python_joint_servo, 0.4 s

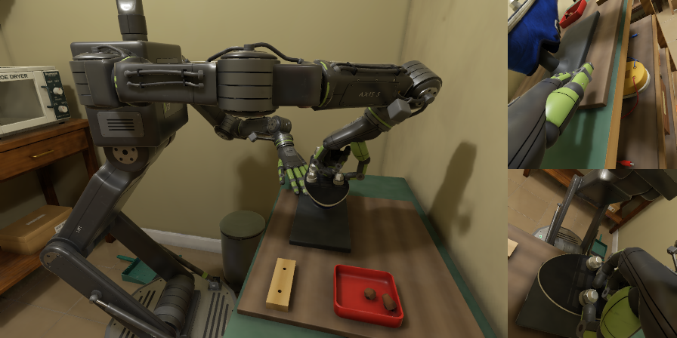R joints 91 26 -94 47 121 -114 -132, 513 -228 153, 0 2 -100, -93 38 1, 13, tips 17 27 106, 17 67 108, 6 43 74, -10 40 66, -21 39 59. L joints 30 30 -44 103 63 -62 -29, 431 39 -4, 5 -15 -99, -30 94 -16, 29, tips 56 -104 74, 26 -141 101, 5 -154 101, -18 -145 97, -40 -123 85. Torso joints 400. Base. Camera 364 -771 400, -5 92 -38, 100 5 -2
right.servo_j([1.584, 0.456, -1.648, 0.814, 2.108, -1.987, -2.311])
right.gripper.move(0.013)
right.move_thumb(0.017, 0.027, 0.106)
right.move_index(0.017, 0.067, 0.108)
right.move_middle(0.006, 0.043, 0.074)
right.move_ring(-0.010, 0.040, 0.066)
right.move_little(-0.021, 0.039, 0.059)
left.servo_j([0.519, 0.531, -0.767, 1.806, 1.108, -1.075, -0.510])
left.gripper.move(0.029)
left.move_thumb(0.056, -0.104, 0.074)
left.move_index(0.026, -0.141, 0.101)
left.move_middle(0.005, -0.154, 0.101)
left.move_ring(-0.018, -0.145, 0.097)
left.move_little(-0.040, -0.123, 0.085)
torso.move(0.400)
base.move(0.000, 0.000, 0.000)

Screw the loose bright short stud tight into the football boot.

right.servo_j([1.619, 0.406, -1.750, 0.793, 2.094, -2.021, -2.488])
right.move_thumb(0.018, 0.027, 0.106)
right.move_little(-0.022, 0.039, 0.059)
left.servo_j([0.542, 0.516, -0.799, 1.780, 1.076, -1.129, -0.479])
left.gripper.move(0.014)
left.move_index(0.027, -0.143, 0.097)
left.move_middle(0.005, -0.129, 0.123)
